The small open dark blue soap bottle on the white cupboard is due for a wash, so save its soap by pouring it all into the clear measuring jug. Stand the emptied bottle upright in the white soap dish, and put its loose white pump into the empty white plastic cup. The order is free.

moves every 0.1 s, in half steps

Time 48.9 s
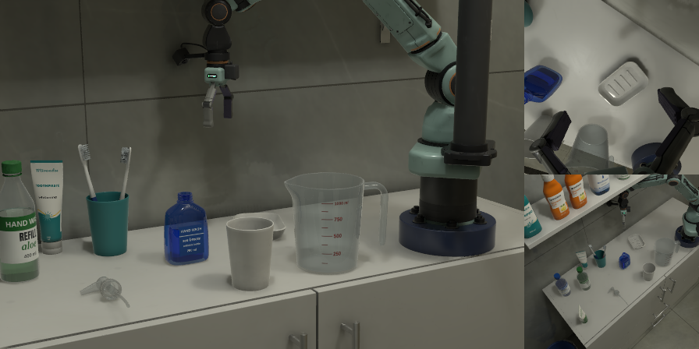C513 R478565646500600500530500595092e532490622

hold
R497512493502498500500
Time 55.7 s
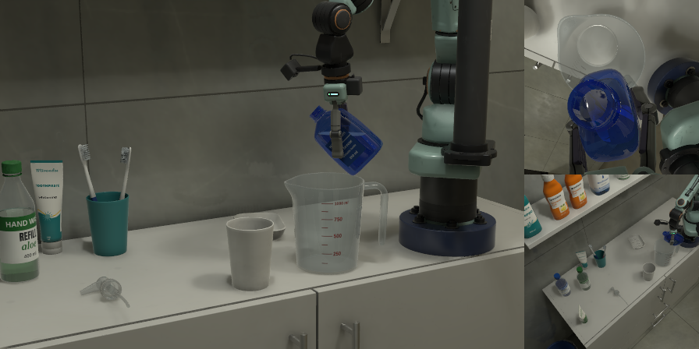C513 R530565594509599512531486594044e571474616

hold
hold
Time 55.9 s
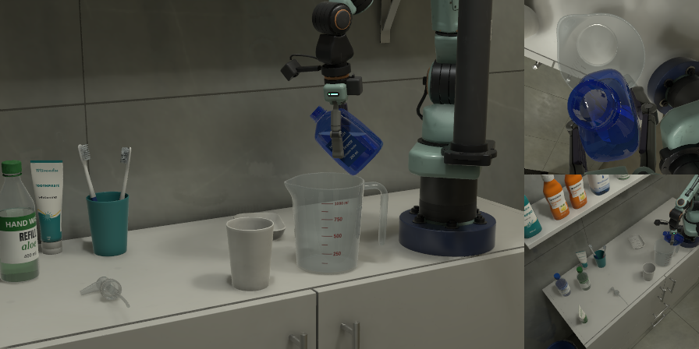C513 R530565594510599512531486594044e571474616

R510502500502500492500
R521504498504502482500
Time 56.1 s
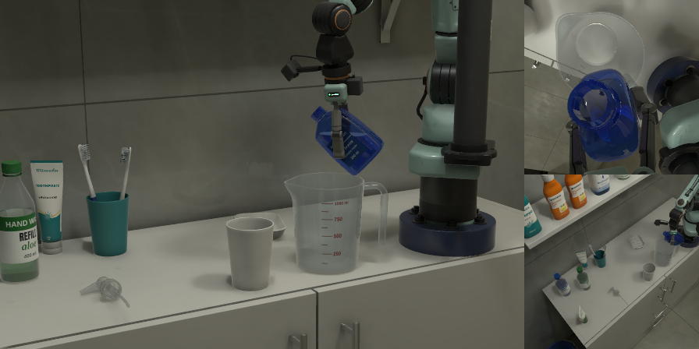C513 R530565594511599512531485594044e571474616

R533510497504502470500
R542516497507504460500
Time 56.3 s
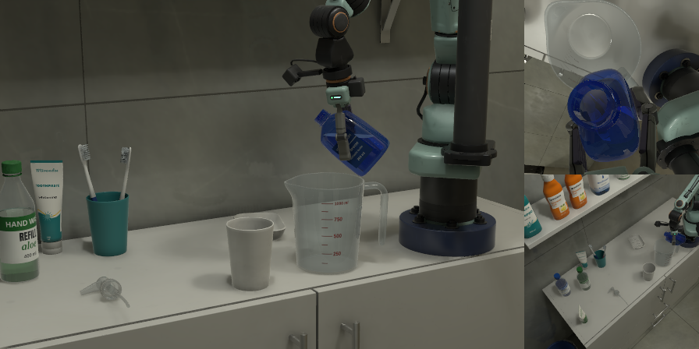C513 R533566594519597513530481593044e570474614

R545522500507504457500e456518458
R543522501510504453500e446524457
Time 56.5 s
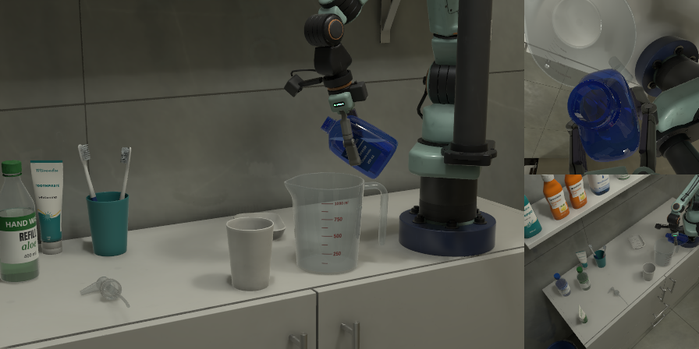C513 R537568594531594515529476593044e567475611

R537520500510504455500
R531518501507504457500
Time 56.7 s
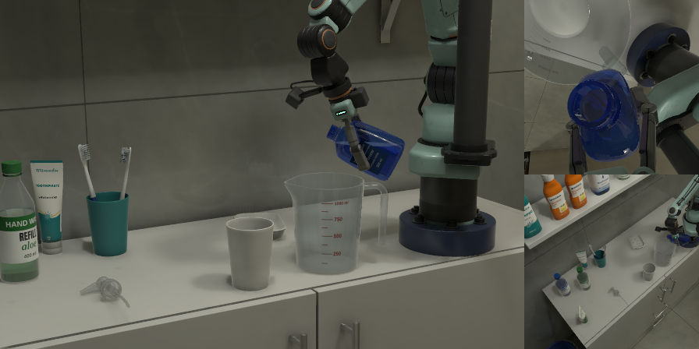C513 R539569594540590517527471592044e562477607

R525514499507504459500
R519510498507504460500
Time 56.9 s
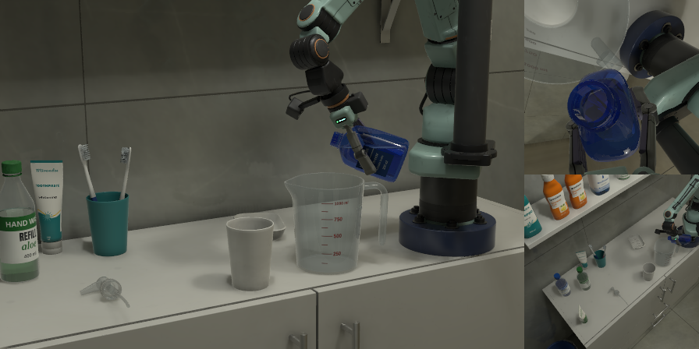C513 R542571594552583518524465591044e557480605

R515506497504504462500
R511502496504504464500
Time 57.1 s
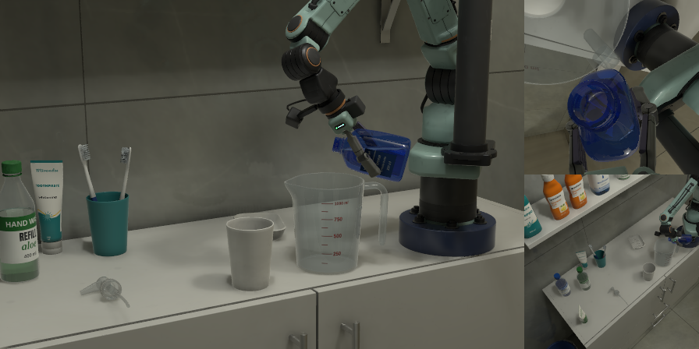C513 R542571593558579519522463590044e552482603

R509498498501504466500
R507496497499504465500
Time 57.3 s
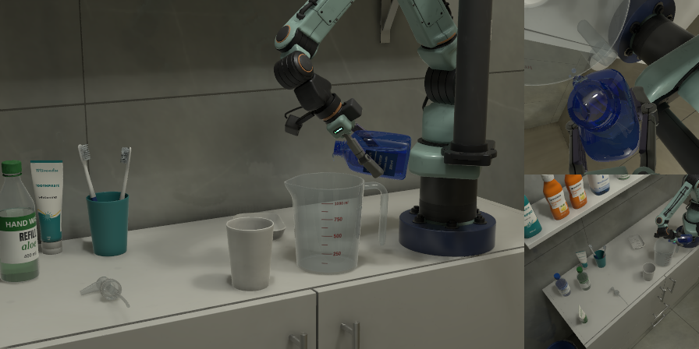C513 R543571593568571518518460590044e547485603

R507494497497504465500
R507494497497504465500
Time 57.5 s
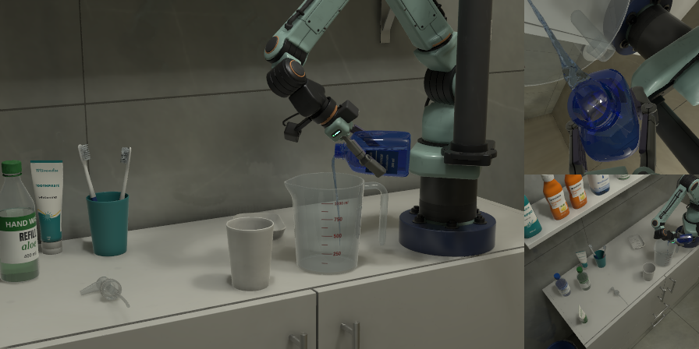C513 R544571593574565517515459590044e542488604

R505492497495506466500
R505494497493508466500
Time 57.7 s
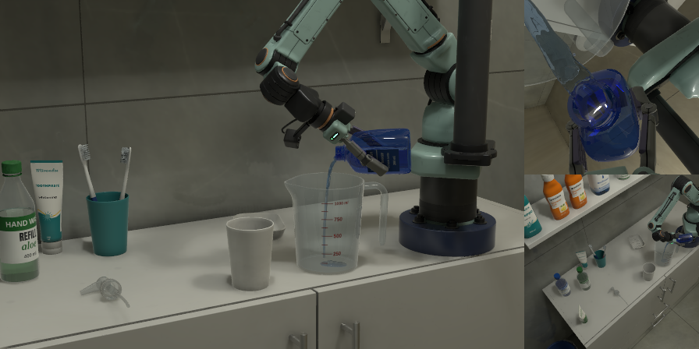C513 R544570592580558515513458590044e536491606

R503494497491510467500
R503494495489510467500
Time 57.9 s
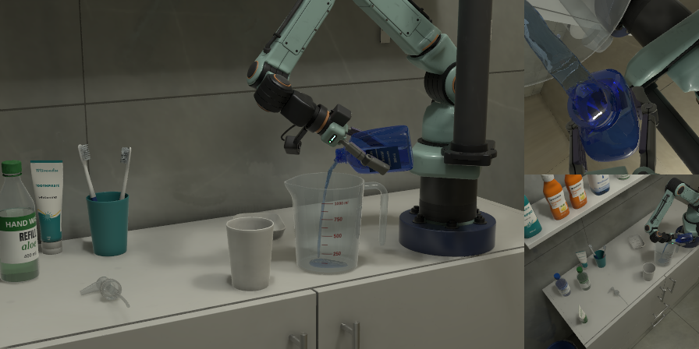C513 R545570592585551512511460591044e530495610

R501494494486512468500e433556573
R501494494486514470500e437558582
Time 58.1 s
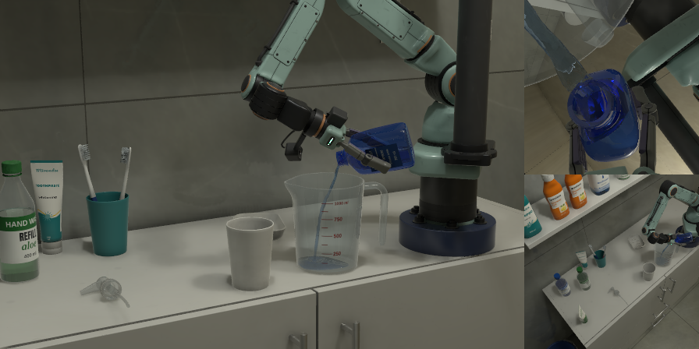C513 R545570592589545509511461592044e525499615

R499494494486516470500e444560588
R499494494486516472500e450564589
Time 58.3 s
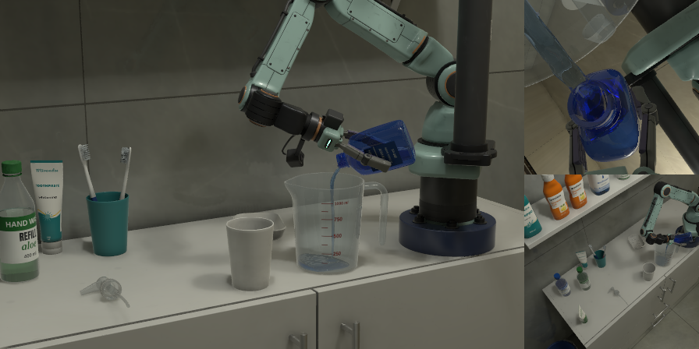C513 R545569591592538503512464592044e520504621

R497492495484516472500e456570589
R497492495484516472500e464574590
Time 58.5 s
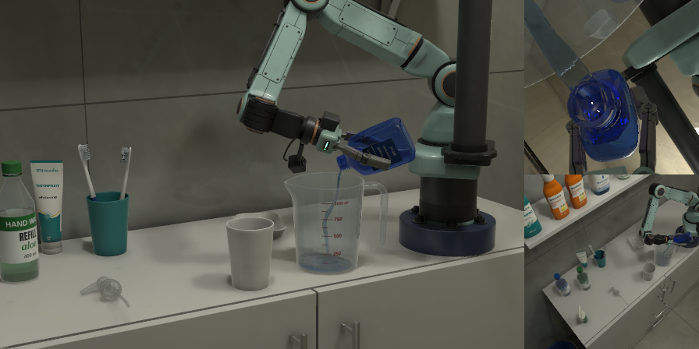C513 R545569591596529497513467594044e517509628

R497492497484518472500
R495490497484518470500
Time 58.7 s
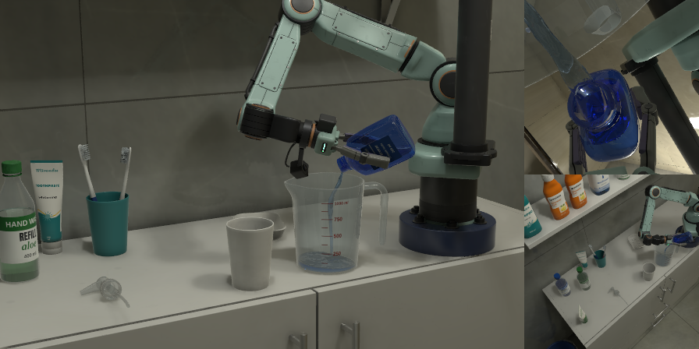C513 R545568590597522491515471594044e514515635

R495490495482518469500
R495488495483518468500
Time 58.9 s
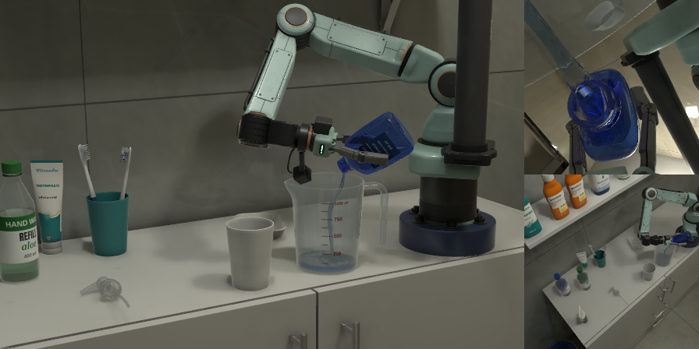C513 R544567590598513486517474595044e512522641

R495486497481518467500
R493484496481518467500
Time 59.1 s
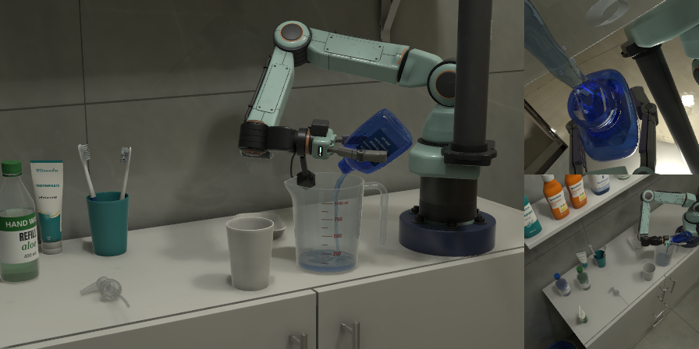C513 R544566590598503480520477595044e511530647

R492486498482516471500
R494488499485512476500
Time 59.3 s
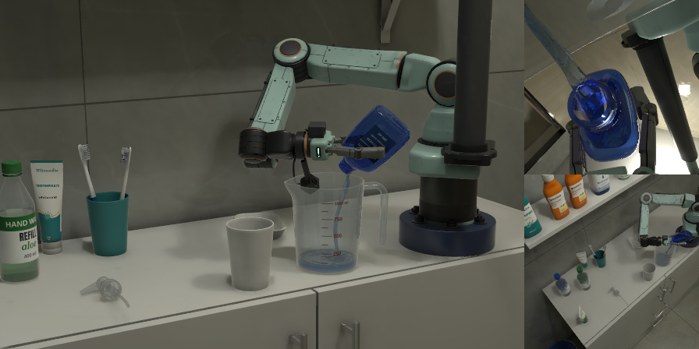C513 R543565590597495476522480595044e512538652

R496492499491508484500
hold
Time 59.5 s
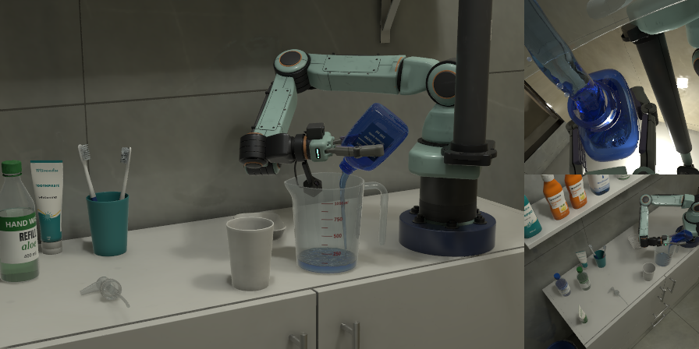C513 R543564590596490474523482595044e512543655

hold
hold
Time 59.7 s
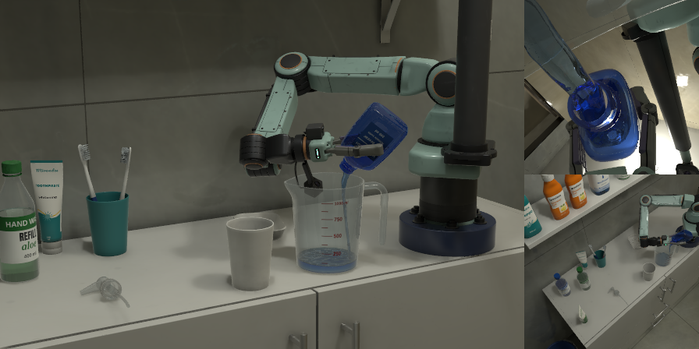C513 R543564589596489474524482595044e513544655

hold
hold
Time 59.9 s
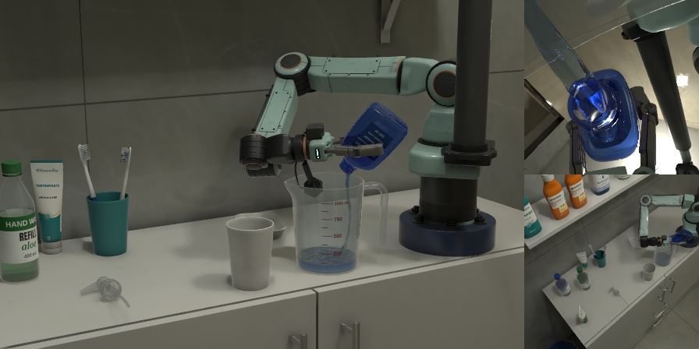C513 R543564589596489474524482595044e513544655

hold
hold
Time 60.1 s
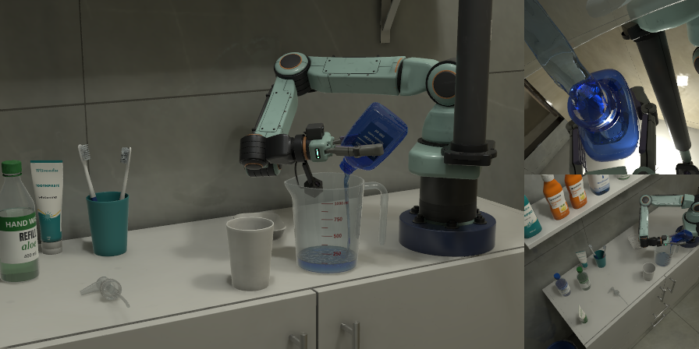C513 R543564589596489474524482595044e513544655

hold
hold
